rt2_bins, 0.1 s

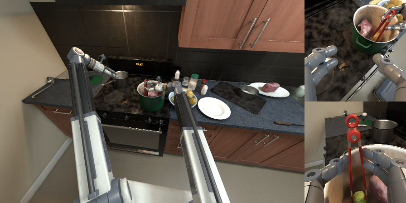R 750 158 220, 29 92 -28, 95 -30 -2, 19, tips 0 -17 145, 12 17 146, -12 20 146. L 712 388 333, 47 -54 -70, -71 -70 8, 60, tips 0 39 145, 12 -38 147, -12 -38 147. Camera 43 13 740, 72 10 -69, 14 -99 0

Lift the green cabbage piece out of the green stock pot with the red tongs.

0 128 128 128 128 128 128 248 128 128 128 128 128 128 128 128 128 128 128 128 128 128 128 134 128 128 128 128 128 128 128 128 128
